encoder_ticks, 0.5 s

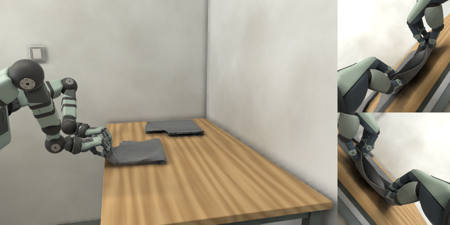R joints 124 7 36 125 22 70 -9, 525 -20 41, 59 21 -78, 76 20 62, 0, tips 13 30 104, 18 42 105, 5 44 106, -11 39 102. L joints 107 39 33 129 -46 60 -97, 522 96 42, 60 -21 -77, -74 20 -64, 0, tips 15 -29 104, 18 -42 105, 7 -41 105, -10 -38 102. Torso joints 596. Base. Camera 630 -1078 419, 13 97 -20, 99 -14 -1
3455,2125,2455,3465,2302,2847,1950,0,13,30,104,18,42,105,5,44,106,-11,39,102,3268,2497,2420,3519,1522,2729,948,0,15,-29,104,18,-42,105,7,-41,105,-10,-38,102,596,0,0,2048

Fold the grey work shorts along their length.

3429,2113,2449,3475,2303,2909,1947,0,17,63,87,14,20,93,4,31,99,-11,39,103,3205,2478,2402,3514,1332,2715,780,0,17,-60,88,15,-20,94,4,-33,100,-10,-38,102,596,0,0,2048
